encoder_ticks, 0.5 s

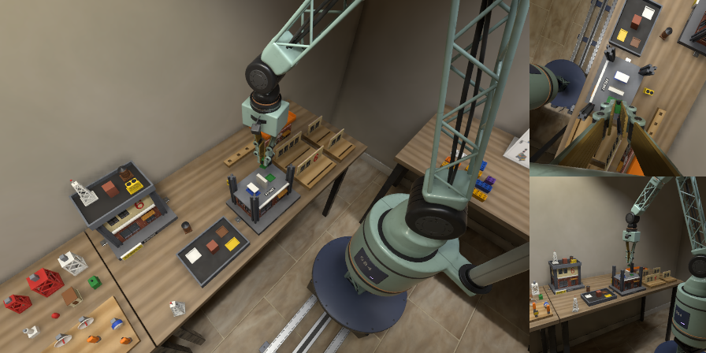R joints 61 16 127 1 36 92, 299 -472 218, 1 -1 -100, 45 -89 1, 13. Torso joints 30. Base. Camera 640 36 930, -33 -49 -80, -83 55 1
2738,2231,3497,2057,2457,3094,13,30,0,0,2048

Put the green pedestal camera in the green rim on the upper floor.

2753,2271,3553,2048,2370,3263,8,30,0,0,2048
